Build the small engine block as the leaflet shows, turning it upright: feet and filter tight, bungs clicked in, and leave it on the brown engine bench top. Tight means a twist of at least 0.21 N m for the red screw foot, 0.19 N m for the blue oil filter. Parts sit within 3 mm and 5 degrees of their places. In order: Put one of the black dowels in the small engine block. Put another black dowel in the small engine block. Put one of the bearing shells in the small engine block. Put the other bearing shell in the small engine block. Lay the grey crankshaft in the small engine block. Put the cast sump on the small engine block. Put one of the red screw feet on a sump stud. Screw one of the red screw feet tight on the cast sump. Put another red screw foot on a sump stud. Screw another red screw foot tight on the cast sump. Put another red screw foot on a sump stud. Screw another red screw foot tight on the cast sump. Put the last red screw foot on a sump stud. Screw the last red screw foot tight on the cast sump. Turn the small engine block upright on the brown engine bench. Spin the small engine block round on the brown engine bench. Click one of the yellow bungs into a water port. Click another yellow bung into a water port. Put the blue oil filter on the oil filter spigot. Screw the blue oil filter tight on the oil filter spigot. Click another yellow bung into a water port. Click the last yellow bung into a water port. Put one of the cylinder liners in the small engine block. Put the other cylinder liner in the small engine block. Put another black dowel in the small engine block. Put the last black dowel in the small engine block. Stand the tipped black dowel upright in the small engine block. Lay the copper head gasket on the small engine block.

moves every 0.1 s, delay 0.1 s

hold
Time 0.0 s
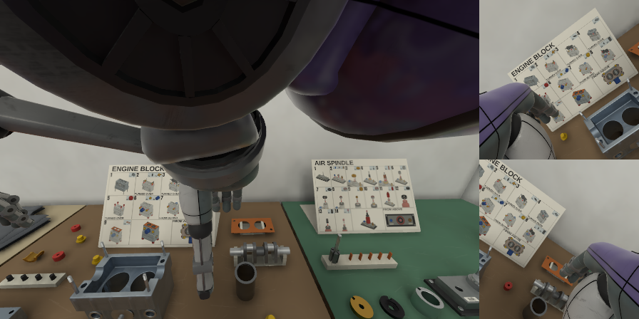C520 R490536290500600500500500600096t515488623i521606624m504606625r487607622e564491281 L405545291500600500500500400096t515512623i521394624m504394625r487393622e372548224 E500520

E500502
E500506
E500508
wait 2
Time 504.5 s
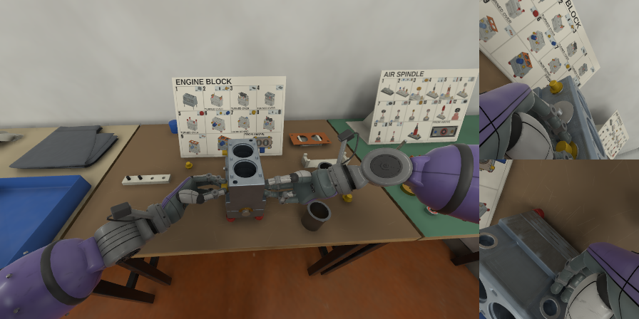C545 R516577309400500495499597525036t515521624i524573625m506571625r490540566e617531257 L487578309600495506505482402006t516465624i524443625m505445623r490457556e387574230 E500545

Rm500510502
hold
Rt500500499 Lt501484495i498508498m500505498
Rm500511502 Lt500494498i499503499m500502499
Lt500501500i500499500m500499500
Lt500501500i500498500
Rm500512502 Lt500501500i500497500m500498500
Lt500502500i500496500m500497500
Rm500513502 Lt500506500i501492501m500492501r500501501
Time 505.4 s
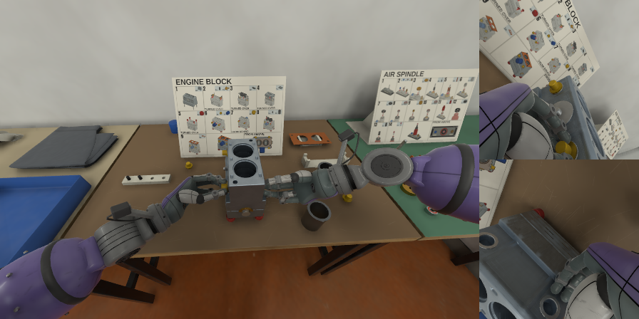C545 R516577309400500495499597526037t515520624i524573625m506571625r490540566e617531257 L487578309600495506505482402009t515467624i524442624m505444623r490457556e387574231 E500545

Lt500513500i501484502m500483502r500501505
L502500500t500514500i501481502m501481502r500503507
Rm500513502 Lt500507500i500480502m501482502r500502507
Lt500501500i499496500m501494501r500501505
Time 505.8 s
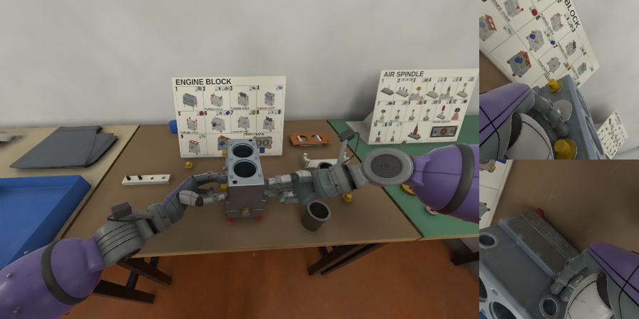C545 R516577309400500495499597526038t515520624i524573625m506573625r490540566e617531257 L488578309600495506505482402037t515479624i525426625m506428625r490459562e387574231 E500545

Li499503500m501499501r500500503
Li500506500m501502501
R501502499m500513502 L496500500r500500501
R506502500 L491500499m500502501
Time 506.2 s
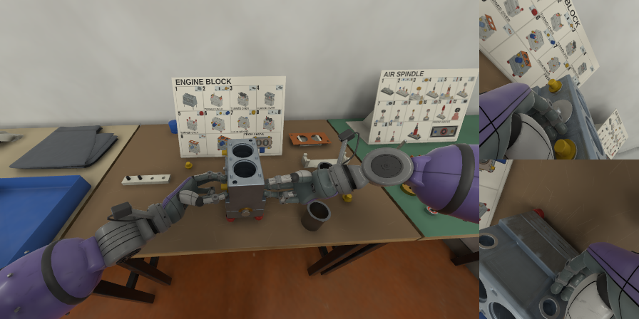C545 R516577309400500495499597525038t515520624i524573625m506573625r490540566e617531257 L487578309600495506505482402037t515479624i524427625m507426625r490460565e387574231 E500545

R513501500 L483500499m499502500
R518501501m500508501 L478501499
R516501501m500499500 L481500499
R511500501m500491499 L487500499
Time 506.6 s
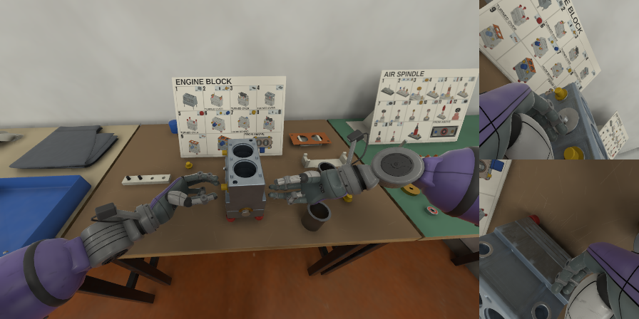C545 R522578309400500495499597525044t515520624i524573625m506585627r490540566e619531253 L480578308600495506505482402036t515479624i524428625m506428625r490460566e383569229 E500545

R505500500m500489498 L493500500
R502500500
hold
hold
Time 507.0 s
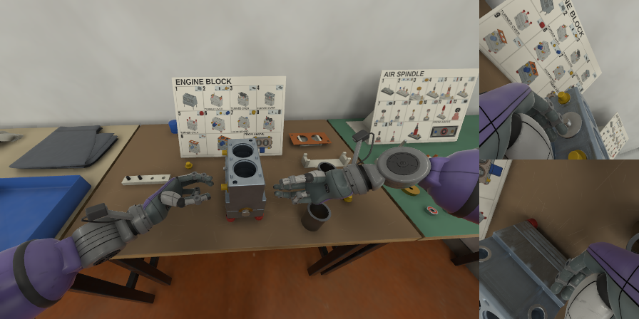C545 R524578309400500494498597525039t515520624i524573625m506574625r490540566e620532251 L478578308600495506505482402036t515479624i524428625m506428625r490460566e381565228 E500545

R502499502502498499500
R505498503504496498500
R509495506508493496500
R512493508511490494500
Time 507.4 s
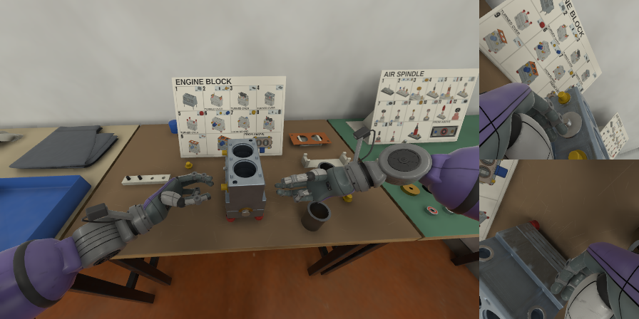C545 R525577310400502490499596529038t515520624i524573625m506574625r490540566e620531251 L478578308600495506505482402036t515479624i524428625m506428625r490460566e381565228 E500545

R513492510512489494500
R514491510513488493500
R515492510513487493500
R514492510513487493500
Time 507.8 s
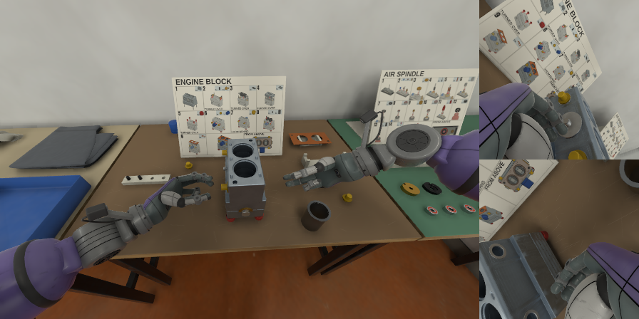C545 R532574313404515475502588547038t515520624i524573625m506574625r490540566e619530252 L478578308600495506505482402036t515479624i524428625m506428625r490460566e381565228 E500545

R514491510513487493500
R514491510513487493500
R514492510513488493500e497493507
R514491509513488493500
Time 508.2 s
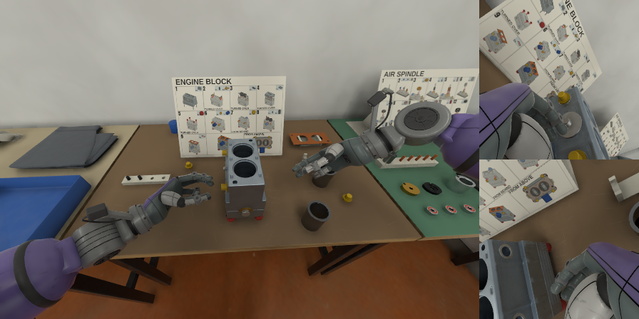C545 R538571317413531462500578563038t515520624i524573625m506574625r490540566e618529254 L478578308600495506505482402036t515479624i524428625m506428625r490460566e381565228 E500545

R513491509513487493500
R513492509513487493500
R514491509513487493500
R514491509513488493500
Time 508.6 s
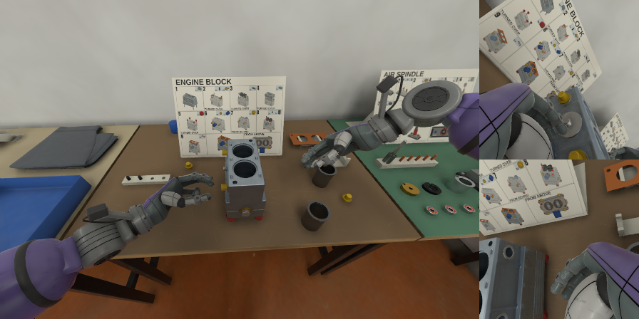C545 R544568321425548454494564576038t515520624i524573625m506574625r490540566e617526257 L478578308600495506505482402036t515479624i524428625m506428625r490460566e381565228 E500545

R514491509513488493500
R513492508513487493500
R513492508513487493500
R513491508513488493500
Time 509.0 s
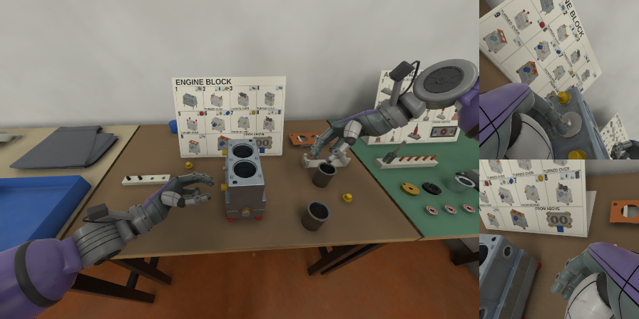C545 R551565324439564452485550586038t515520624i524573625m506574625r490540566e617525258 L478578308600495506505482402036t515479624i524428625m506428625r490460566e381565228 E500545

R514491508513488493500
R514492508513487493500
R514492508513487493500
R513492507513488493500
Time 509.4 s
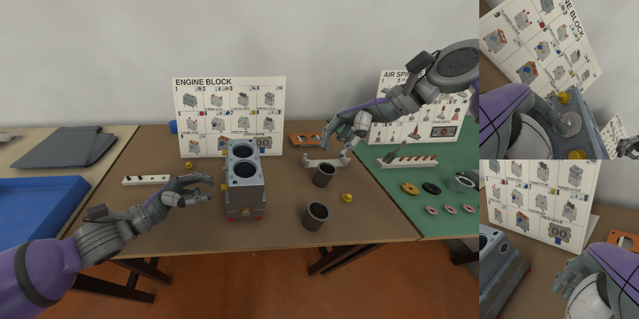C545 R557562328456578457473534590038t515520624i524573625m506574625r490540566e616524259 L478578308600495506505482402036t515479624i524428625m506428625r490460566e381565228 E500545

R513492507513488493500e501495499
R514491507513487493500e500494499
R513492507512487493500
R513492507513488493500
